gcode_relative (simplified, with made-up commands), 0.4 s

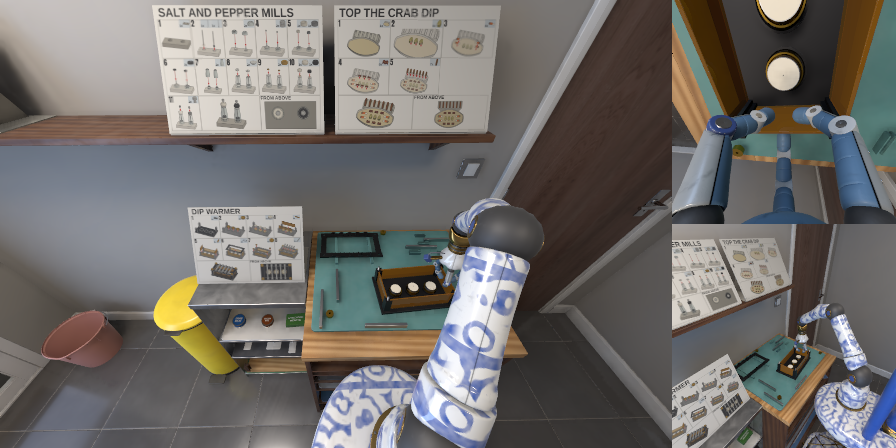R 502 -257 77, -8 -5 -100, 87 -48 -4, 26, tips 0 -21 146, 18 10 146, -19 10 147. Base. Camera 25 149 755, 76 -1 -65, -2 -100 0

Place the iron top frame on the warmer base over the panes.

G91 G1 X-0.5 Y-0.1 Z52.5 A0.0 B0.0 C0.0 S25.8
